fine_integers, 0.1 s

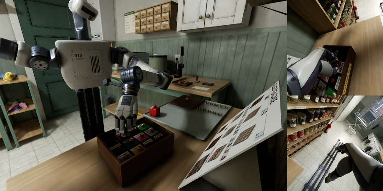R 444 -392 355, 0 0 -100, 42 -91 0, 96, tips 15 -12 123, 21 106 124, 4 106 125, -13 107 122, -28 104 102. L 555 24 85, -1 -3 -100, -79 61 -1, 6, tips 14 -36 124, 23 -57 125, 6 -56 125, -10 -42 60, -22 -41 54. Base. Camera 970 -127 376, -82 48 -32, 51 86 -1
44445,-39238,35467,-30673,-6740,10,9600,1495,-1205,12306,2111,10566,12424,395,10633,12532,-1254,10669,12162,-2814,10437,10222,55451,2354,8490,13774,-28045,345,572,1435,-3560,12403,2341,-5707,12537,606,-5557,12506,-967,-4183,5953,-2177,-4098,5390,0,0,0

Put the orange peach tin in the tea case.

44436,-39235,35469,-30676,-6742,10,9600,1492,-1200,12307,2113,10562,12425,393,10631,12533,-1256,10666,12164,-2815,10434,10224,55454,2353,7990,13782,-28056,372,0,1486,-4005,12289,2273,-5402,12437,585,-5380,12465,-971,-4194,5942,-2155,-4101,5380,1,-6,1
